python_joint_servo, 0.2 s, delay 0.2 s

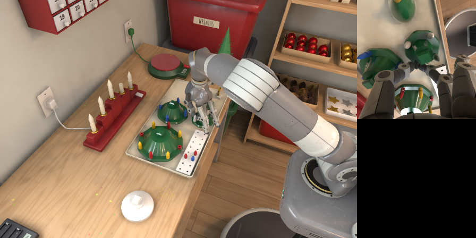R joints -25 50 -63 104 32 71 125, 564 -191 55, 0 0 -100, -91 40 0, 6, tips 0 -16 175, 30 105 172, 0 14 177, -30 94 176. Torso joints 743. Camera 322 626 896, 26 -65 -72, -92 -40 3
arm.servo_j([-0.435, 0.878, -1.106, 1.814, 0.559, 1.245, 2.187])
arm.gripper.move(0.006)
arm.move_thumb(0.000, -0.016, 0.175)
arm.move_index(0.030, 0.105, 0.172)
arm.move_middle(0.000, 0.014, 0.177)
arm.move_ring(-0.030, 0.094, 0.176)
torso.move(0.743)

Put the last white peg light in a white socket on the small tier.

arm.gripper.move(0.005)
arm.move_thumb(0.000, -0.017, 0.175)
arm.move_index(0.030, 0.105, 0.173)
arm.move_middle(0.000, 0.015, 0.177)
arm.move_ring(-0.030, 0.094, 0.177)
